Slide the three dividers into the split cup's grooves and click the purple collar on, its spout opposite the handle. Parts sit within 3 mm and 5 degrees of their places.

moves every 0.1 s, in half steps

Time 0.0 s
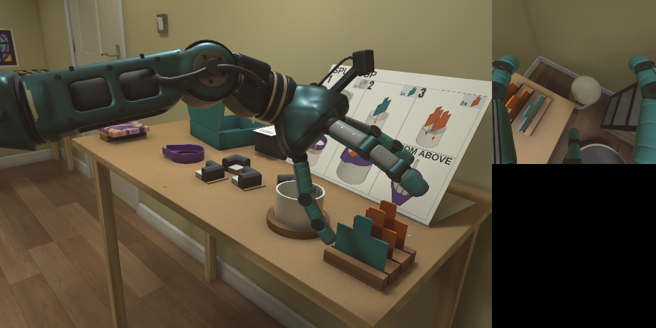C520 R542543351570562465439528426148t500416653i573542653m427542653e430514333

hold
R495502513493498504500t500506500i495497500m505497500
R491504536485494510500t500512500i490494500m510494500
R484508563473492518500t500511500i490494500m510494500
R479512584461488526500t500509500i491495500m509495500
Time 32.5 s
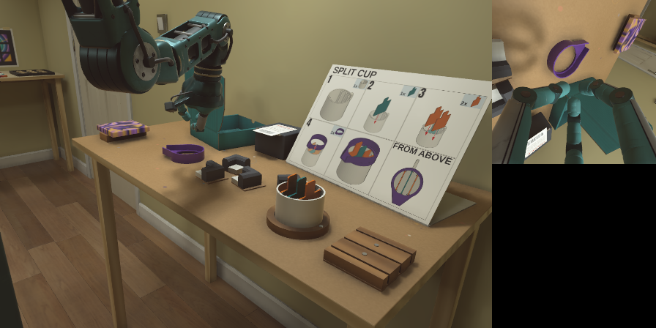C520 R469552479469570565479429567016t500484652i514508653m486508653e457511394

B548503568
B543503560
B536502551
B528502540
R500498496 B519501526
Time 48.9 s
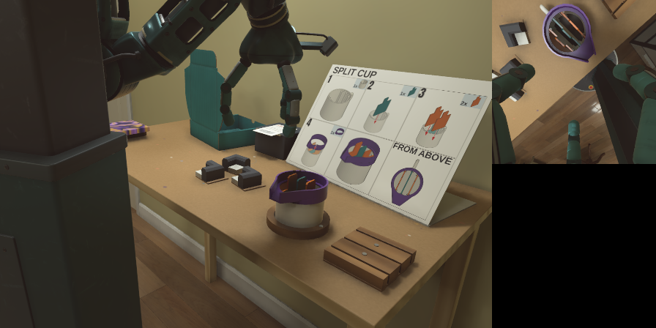C520 R512534404500600501445501416112t500436652i556532652m445532653e449514395

hold
hold
hold
hold
hold
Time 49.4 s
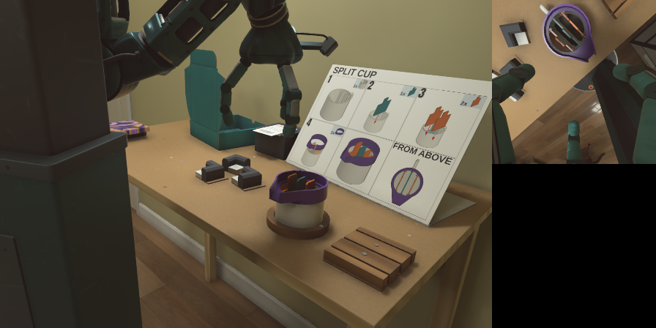C520 R512534404500600501445501416112t500436652i556532652m445532653e449514395

done
